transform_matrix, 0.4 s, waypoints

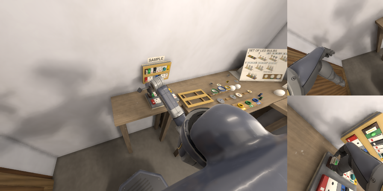R 529 -398 65, 4 -16 -99, 96 -25 8, 13, tips 15 27 124, 15 64 126, 7 45 63, -10 43 56, -22 41 51. L 390 322 314, 0 0 -100, -100 0 0, 96, tips 15 12 123, 21 -106 124, 4 -106 125, -13 -107 122, -28 -104 102. Base. Head -35 45. Camera 100 -46 586, 59 -40 -70, -57 -82 0
right matrix: 0.261 0.964 0.044 0.529 0.954 -0.251 -0.162 -0.398 -0.145 0.084 -0.986 0.065; gripper: 0.013; thumb: 0.015 0.027 0.124; index: 0.015 0.064 0.126; middle: 0.007 0.045 0.063; ring: -0.010 0.043 0.056; little: -0.022 0.041 0.051
left matrix: 0.000 -1.000 -0.003 0.390 -1.000 0.000 -0.001 0.322 0.001 0.003 -1.000 0.314; gripper: 0.096; thumb: 0.015 0.012 0.123; index: 0.021 -0.106 0.124; middle: 0.004 -0.106 0.125; ring: -0.013 -0.107 0.122; little: -0.028 -0.104 0.102
base: 0.000 0.000 0.000
head: -0.604 0.778

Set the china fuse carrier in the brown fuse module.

right matrix: 0.261 0.964 0.044 0.530 0.954 -0.251 -0.161 -0.401 -0.145 0.084 -0.986 0.061; gripper: 0.000; thumb: 0.016 0.044 0.120; index: 0.018 0.046 0.120; little: -0.021 0.042 0.052
left matrix: 0.000 -1.000 -0.003 0.389 -1.000 0.000 -0.001 0.322 0.001 0.003 -1.000 0.314
